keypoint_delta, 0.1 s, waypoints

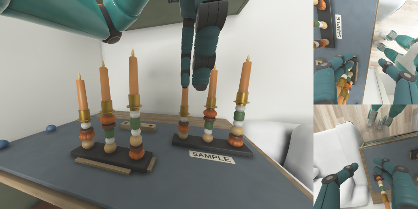R 254 -50 56, 1 100 0, -91 1 42, 34, tips 0 -26 146, 12 25 147, -12 25 147. L 56 -9 156, 0 100 0, -20 0 -98, 60, tips 0 39 146, 12 -38 147, -12 -38 147. Base. Head 46 11. Camera 244, 0 19 98, 100 0 0

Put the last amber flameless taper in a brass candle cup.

done
